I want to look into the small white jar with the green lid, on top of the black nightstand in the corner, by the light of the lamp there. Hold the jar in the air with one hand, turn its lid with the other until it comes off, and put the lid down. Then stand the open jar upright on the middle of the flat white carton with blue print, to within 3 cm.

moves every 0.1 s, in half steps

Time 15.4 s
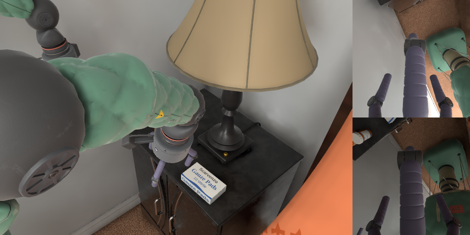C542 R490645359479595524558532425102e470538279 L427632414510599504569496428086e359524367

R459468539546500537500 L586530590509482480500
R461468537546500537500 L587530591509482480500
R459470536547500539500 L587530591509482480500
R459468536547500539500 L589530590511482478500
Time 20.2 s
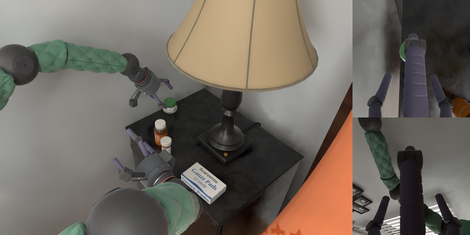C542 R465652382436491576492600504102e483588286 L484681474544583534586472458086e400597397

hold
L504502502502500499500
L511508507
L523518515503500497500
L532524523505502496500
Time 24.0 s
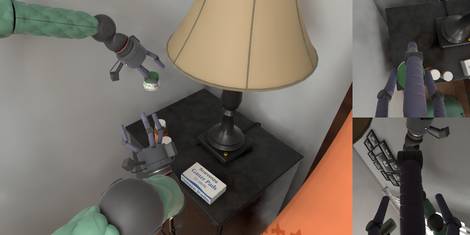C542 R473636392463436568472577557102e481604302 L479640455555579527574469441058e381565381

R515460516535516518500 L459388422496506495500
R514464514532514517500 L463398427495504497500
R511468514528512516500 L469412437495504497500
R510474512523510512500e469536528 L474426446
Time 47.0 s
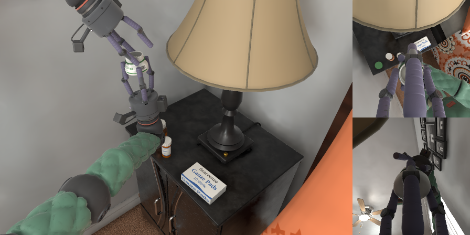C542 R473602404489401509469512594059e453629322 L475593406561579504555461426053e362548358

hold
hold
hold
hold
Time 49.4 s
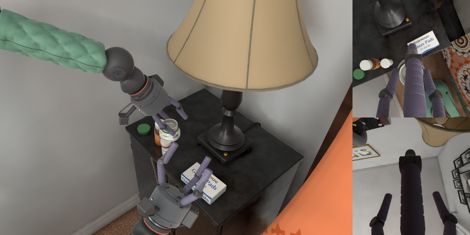C542 R511618338552428546464530588092e458592264 L499642391552585513562474426053e387557362

R554502399492506522500 L583578447499496498500
R542500422493506516500 L580580455500496497500
R525498449496504511500 L572584465502496499500
R513498474 L566586477
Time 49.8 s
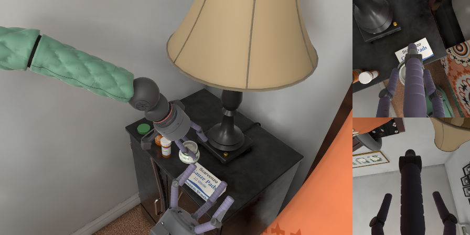C542 R518618325560435547464531588092e456586253 L512657384551585515563474427053e402565362

L557590487
L547590498
R497496500 L538588505
L529580507
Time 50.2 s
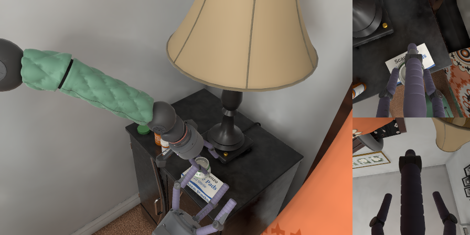C542 R518618324561436547464530588092e456585253 L520671383551585515564474427053e414576362

L520566509
L509548505
L503532503
L500516500
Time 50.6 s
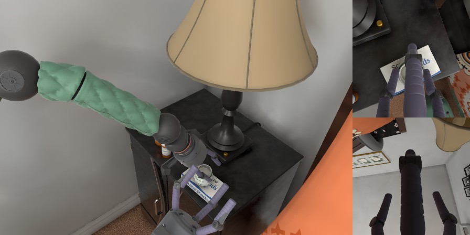C542 R518618324560436547464530588092e456585253 L523682384551584515564474427053e418583363

L499510498
hold
hold
hold
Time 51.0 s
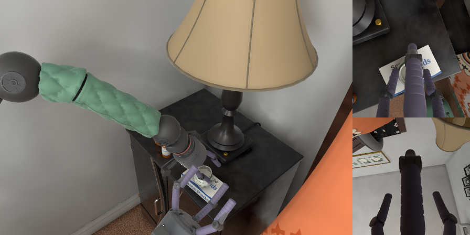C542 R518618324560436547464530588092e456585253 L523683384552584515564474427053e419583363

hold
hold
R497496503
hold
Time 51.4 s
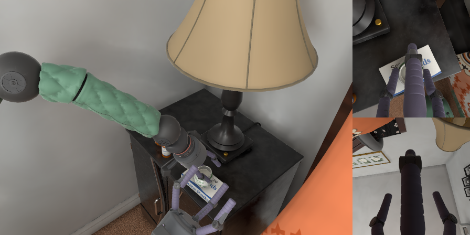C542 R518618324560436547464530588092e456585253 L523683384552584515564474427053e419584364

hold
hold
L497498500500500500533
hold
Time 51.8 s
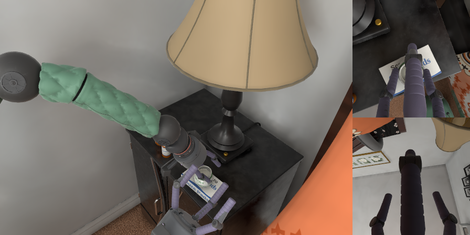C542 R518618325560436547464530588092e456585253 L523683384552584515564474427053e419584364

hold
hold
hold
L498496501
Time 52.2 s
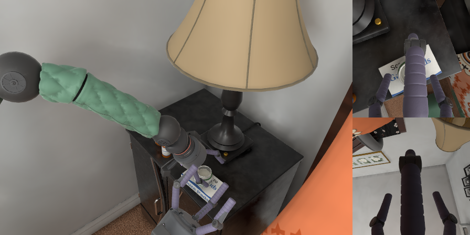C542 R518618325560436547464530588092e456585253 L523683384551584515564474427086e419584364

hold
hold
L497494500
L490482498
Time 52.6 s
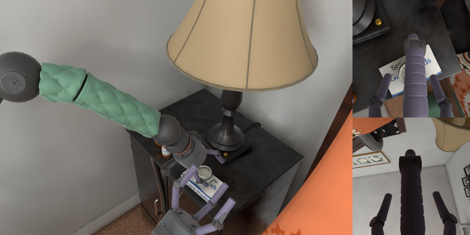C542 R518618325560436547464530588092e456585253 L523683384552584515564474427086e419584364

L479466494
L457442489
L436420482
L417410480
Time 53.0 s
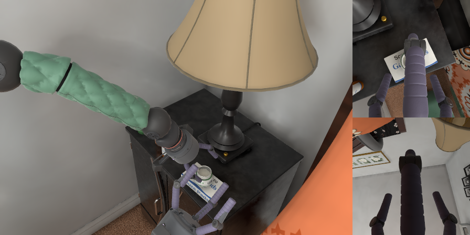C542 R518618325560436547464530588092e456585253 L516673382552584515564474427086e412577363

L404410478
L399418477
L401422477
L418438479
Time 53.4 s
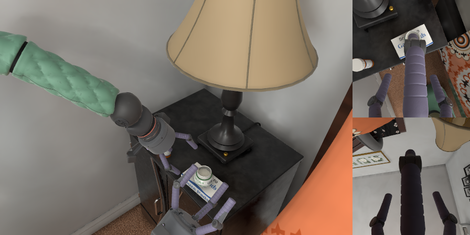C542 R518618325560436547464530588092e456586253 L499660378552584515563474427086e396563360

L440454484
L467474491498500501500
hold
L493494498
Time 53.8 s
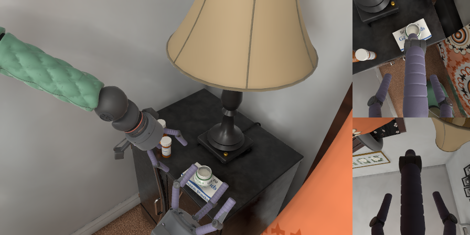C542 R518618325560436547464530588092e456586253 L494655377552584515564474427086e388559358

hold
hold
hold
hold
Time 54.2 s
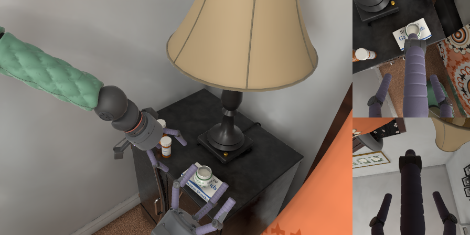C542 R518618325560436547464530588092e456585253 L493655377552584515564474427086e388559358

hold
L498498501
hold
hold
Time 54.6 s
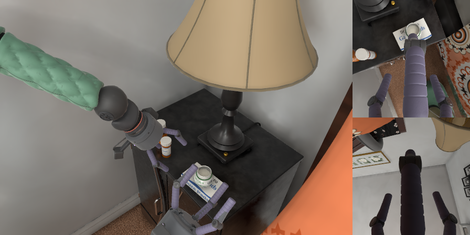C542 R518618325560436547464530588092e456585253 L494655377552584515564474427086e388559358

hold
hold
hold
hold
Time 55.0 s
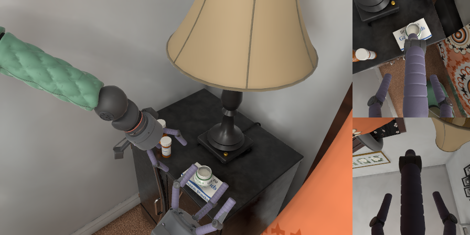C542 R518618325560436547464530588092e456585253 L494655377552584515564474427086e388559358

hold
hold
hold
hold
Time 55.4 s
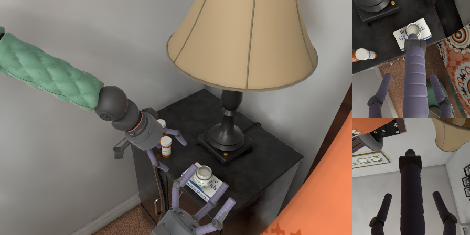C542 R518618325560436547464530588092e456585253 L494655377552584515564474427086e388559358

hold
hold
hold
hold
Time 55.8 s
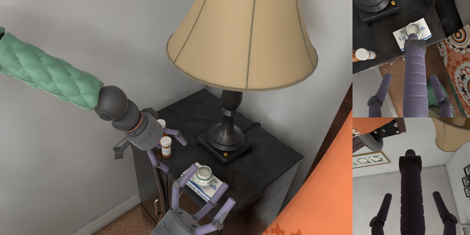C542 R518618325560436547464530588092e456585253 L494655377552584515564474427086e388559358

done
